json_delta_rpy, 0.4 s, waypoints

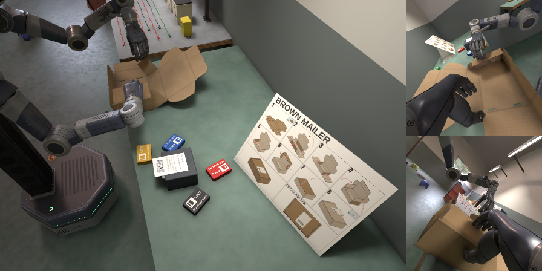R 516 -142 81, 16 58 -80, 5 80 59, 63, tips 14 8 125, 21 86 125, 4 85 125, -12 86 122, -27 88 109. L 571 90 128, -12 -8 -99, -21 98 -6, 47, tips 15 -17 124, 21 -79 126, 4 -79 125, -12 -80 122, -28 -81 109. Base. Camera 517 -1041 838, 21 61 -77, 94 -33 0

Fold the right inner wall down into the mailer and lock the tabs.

{"right": {"position": {"x": 0.0, "y": -0.2, "z": -0.8}, "rotation": {"roll": -0.1, "pitch": 0.0, "yaw": 0.0}, "grip": 0.64, "thumb": {"thumb_x": 0.0, "thumb_y": -0.1, "thumb_z": 0.0}, "index": {"index_x": -1.0, "index_y": -3.1, "index_z": 0.0}, "middle": {"middle_x": 0.0, "middle_y": 0.3, "middle_z": 0.4}, "ring": {"ring_x": 0.0, "ring_y": 0.2, "ring_z": 0.0}, "little": {"little_x": 0.4, "little_y": 0.3, "little_z": 0.0}}, "left": {"position": {"x": 37.9, "y": 12.5, "z": 1.6}, "rotation": {"roll": -3.3, "pitch": -3.4, "yaw": -15.6}, "grip": 0.42, "thumb": {"thumb_x": 0.1, "thumb_y": -5.2, "thumb_z": -0.1}, "index": {"index_x": 0.0, "index_y": 3.0, "index_z": 0.0}, "middle": {"middle_x": 0.0, "middle_y": 2.1, "middle_z": 0.0}, "ring": {"ring_x": 0.0, "ring_y": 7.2, "ring_z": 0.0}, "little": {"little_x": 0.0, "little_y": 6.4, "little_z": 0.0}}}
